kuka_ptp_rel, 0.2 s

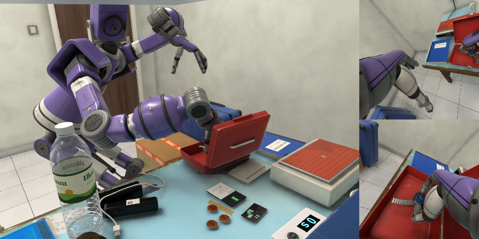R joints 78 50 -21 80 80 -81 -28, 589 -323 29, -9 11 -99, 78 62 0, 18, tips 17 24 107, 17 68 108, 7 44 63, -10 42 56. L joints 148 9 -79 104 -104 102 -88, 477 -86 254, 0 0 -100, -100 0 0, 96, tips 15 12 123, 21 -106 124, 4 -106 125, -13 -107 122. Torso joints 252. Camera 590 -1083 416, -15 93 -34, 99 14 -5

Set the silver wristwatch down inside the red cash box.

R: PTP_REL {A1 -1.56, A2 -0.71, A3 -0.13, A4 -1.17, A5 -0.31, A6 1.66, A7 -1.86}
R: GRIP(2.7)
